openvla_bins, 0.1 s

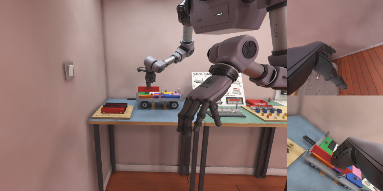R 37 -63 1280, 2 96 29, 1 -29 96, 0, tips 15 40 124, 21 54 125, 5 54 125, -12 43 56, -28 40 51. L 155 82 460, 5 99 17, 95 -10 30, 96, tips 15 12 123, 26 -105 124, 5 -106 125, -16 -106 122, -40 -102 103. Base. Camera 415, 0 -97 -24

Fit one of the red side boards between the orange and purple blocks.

128 129 128 129 128 128 0 128 128 128 128 128 128 128 128 128 128 128 128 128 128 128 128 128 128 128 128 128 255 128 128 128 128 128 128 128 128 128 128 128 128 128 128 128 128 128 128
